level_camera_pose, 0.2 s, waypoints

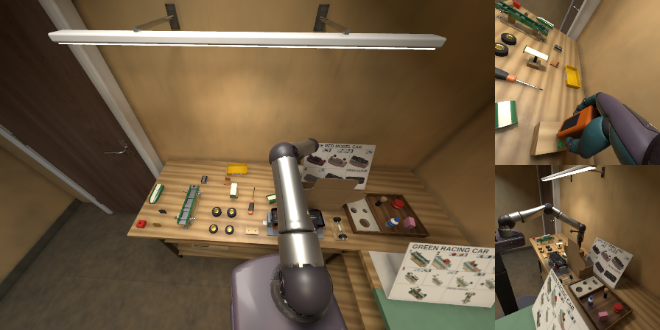R 216 759 685, 0 100 0, -87 0 49, 40, tips 15 18 124, 21 73 125, 4 72 125, -13 72 121, -28 73 109. Base. Camera 926, 0 73 68, 100 0 0
R554690421500600500413500549040t500500500i500500500m500500500r500500500l500500500 B500500500

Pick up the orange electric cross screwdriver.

R554690421500600500413500549021t503537489i499480495m501489497r501494499l500494500 B499500500
